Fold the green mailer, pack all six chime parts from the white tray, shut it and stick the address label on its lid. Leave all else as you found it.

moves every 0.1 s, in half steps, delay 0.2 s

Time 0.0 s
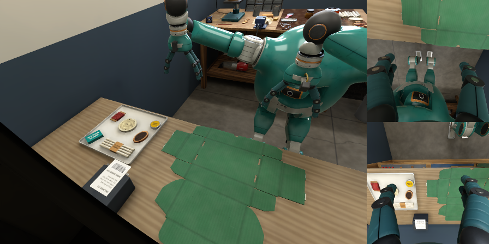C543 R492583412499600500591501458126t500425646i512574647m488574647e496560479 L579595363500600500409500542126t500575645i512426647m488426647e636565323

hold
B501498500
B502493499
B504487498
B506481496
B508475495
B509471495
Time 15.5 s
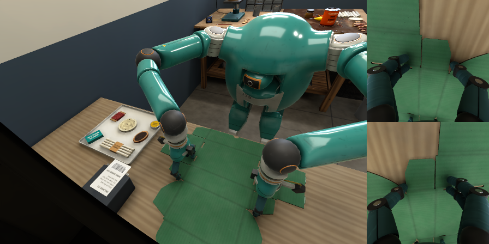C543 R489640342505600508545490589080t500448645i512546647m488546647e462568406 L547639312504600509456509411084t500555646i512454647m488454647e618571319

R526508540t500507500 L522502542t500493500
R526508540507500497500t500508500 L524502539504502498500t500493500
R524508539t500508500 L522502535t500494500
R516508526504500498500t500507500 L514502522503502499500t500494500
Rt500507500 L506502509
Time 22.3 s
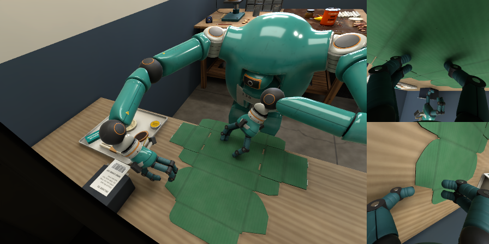C543 R474635326552584484580445476048t500467630i512532631m488532631e462577406 L534639361448585489531507405066t500542645i512459646m488459647e623588320

hold
R501510491495472511500 Li500499501
R506518485491442523500
R511520481488430528500
R510518482488430528500
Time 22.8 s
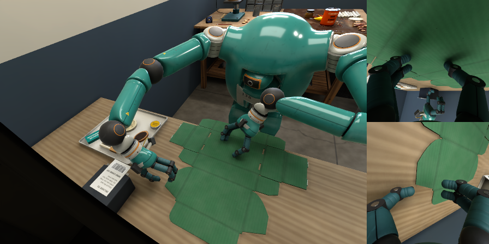C543 R474636325551585487584448484048t500467630i512532630m488532631e464577404 L534639361448585488531506405066t500542646i512459646m488459647e623588320

R507518486489432529500
R509518487488434528500 Lt500504501
R511514491489432526500
R513508495490430525500
R516502499490430525500
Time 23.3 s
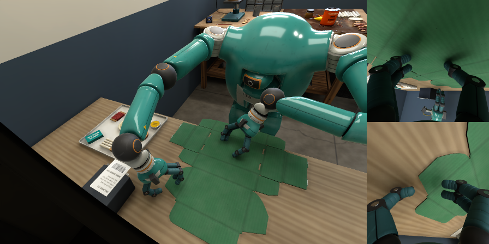C543 R476641321529596504584472546048t500467630i512532631m488532631e477576391 L535639361448585489531507405066t500542646i512459647m488459647e623588320

R515502503491434523500 Lt500504500
R509512504494458515500e490484508
R503522502498482506500
R500524500499494502500
R501522503
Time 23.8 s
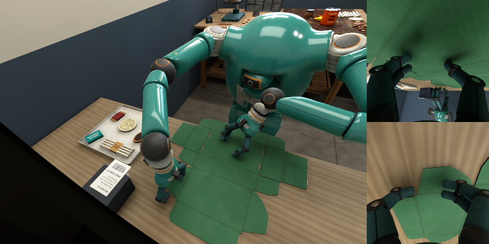C543 R479642321504600506547492588048t500467630i512532631m488532631e476572391 L534639361448585489531507405066t500542646i512459646m488459647e623588320

R504514508
R507510515
R507510517
R506508516
R505510513
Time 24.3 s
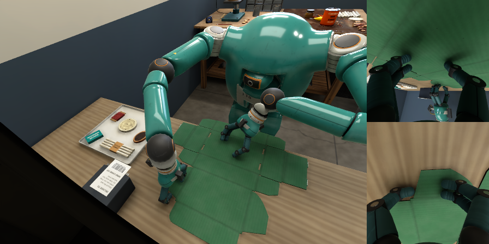C543 R480646323503600505545494589048t500466629i512531630m488531630e473572393 L534639361448585489531507405066t500542645i512459646m488459647e624588320

Rt500505500
R503510507
Rt500508500
R503508507t500509499
R503498507 Lt500504501
R503484509t500510499
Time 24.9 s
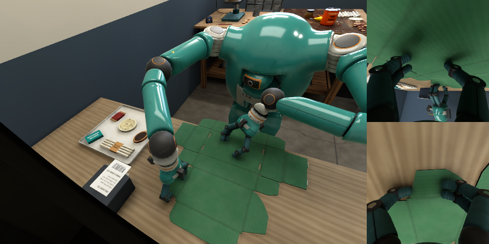C543 R481645324503600504545495589052t500462630i512532630m488532631e472572394 L534639361448585489531507405066t500542645i512459646m488459647e624588320

R504470508t500510498
R508462510t500511498 Li500499501
R511460515
R512460518t500511497
R511474515 Li500500501
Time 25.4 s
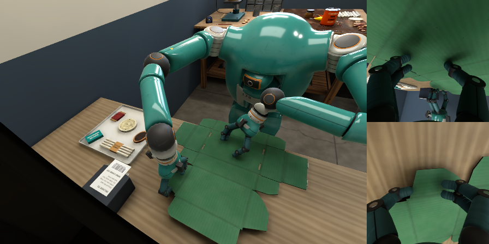C543 R481637326503600505545495589051t500463632i512532630m488532631e470567396 L535639361448585489531507405066t500542645i512458647m488459647e623588320

Rt500512497
Rt500513497
R509504504504498498500
Rt500513497 Li500501501
Rt500513497
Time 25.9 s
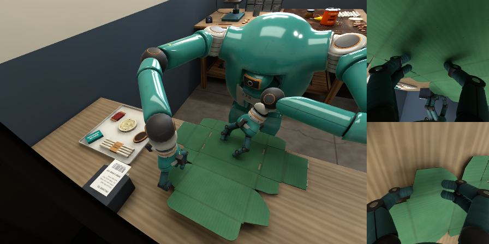C543 R481633327503600505546495589050t500464632i512532630m488532631e469565398 L535639361448585489531507405066t500542645i512458647m488459647e623588320

R512502508t500513497
R515484517t500514496 Lt500505501
R519464528 Li500502500
R525458537
R529460542t500513497
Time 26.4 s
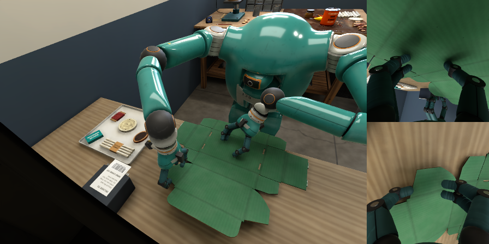C543 R482630329502600505546495589049t500465632i512532630m488532631e469563398 L535639361448585489531507405066t500542645i512458647m488459647e623588320

R533466547
R526476543t500509498 Li500503500
R507508505t500506499
R486542461t500503500 Li500503500
R477564442t500500502
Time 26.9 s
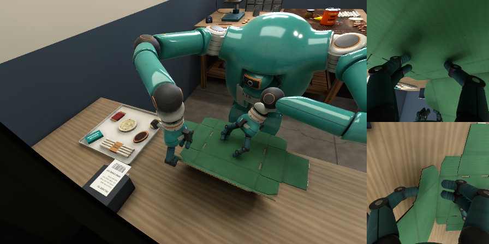C543 R487619338503600504545495589040t500475629i512532630m488532631e463556406 L535639361448585489531506405067t500542646i512458647m488459647e623588320

R477568445502504497500t500498502
R479548461503528485500t500497502 Lt500504501i500504501
R475522476505552472500t500496501
R474510485504562469500t500495500 Lt500503500
R478510490505562472500t500495499 Li500504500
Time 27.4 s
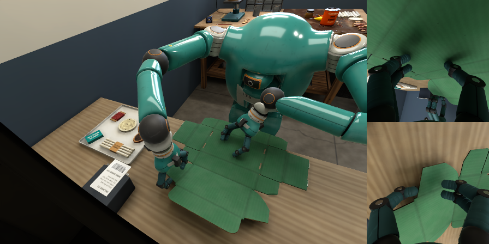C543 R480632326516599506561486578042t500472631i512532630m488532631e470567396 L535639361448585489531506405067t500542646i512458647m488459647e623588320

R480510494509566472500
R482508497515572471500 Li500504500
R486508503518576471500 Li500505500
R488508506519576472500
R488508506521574473500
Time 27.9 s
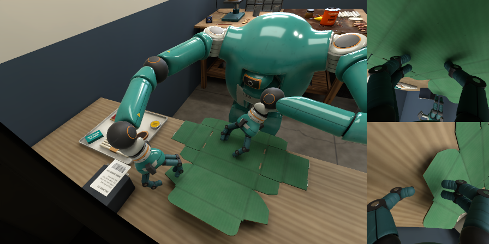C543 R476634325540592497588462529047t500467630i512532630m488532631e469572398 L535639361448585489531507405067t500542645i512458647m488459647e623588320

R490508508519566476500
R493506503510540485500 Lt500502501
R497502501503514495500 Li500506500
hold
hold
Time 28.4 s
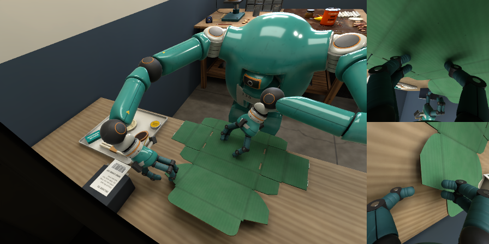C543 R474635326552584484580445476047t500467630i512532630m488532631e462576407 L535639361448585489531507405067t500543645i512458646m488459647e623588320

R510512514500504500500
R521518529500508500500e470492543 Lt500502501
R530514521
R538506497501502498500
R543506484
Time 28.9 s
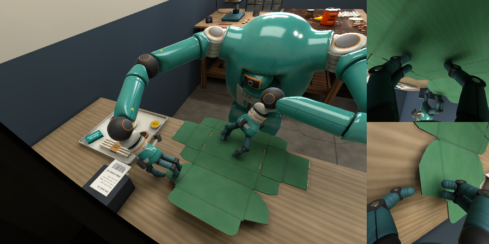C543 R477637330551584482579446473047t500467630i512532630m488532631e458575412 L535639361448585489531507405066t500542645i512459646m488459647e623588320

R541502480500500500500 Li500506501
R526500487
hold
hold
R497502498 Li500506500
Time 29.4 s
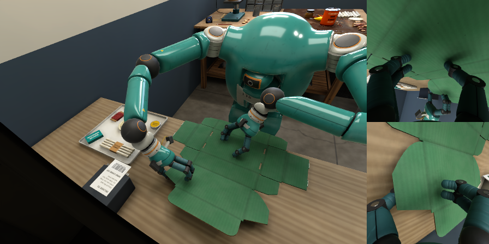C543 R487637327551584482579445472047t500467630i512532630m488532631e459575411 L535639361448585489531507405066t500542646i512459647m488459647e623588320

R498502499498500499500t500503500i500496500m500496500
R499500502485498497500t500504500i500495500m500495500
R499496504473494496500m500495500
R500494507467492494500t500506500i500495500m500495500
R501492506464492492500t500505500i500495500m500495500
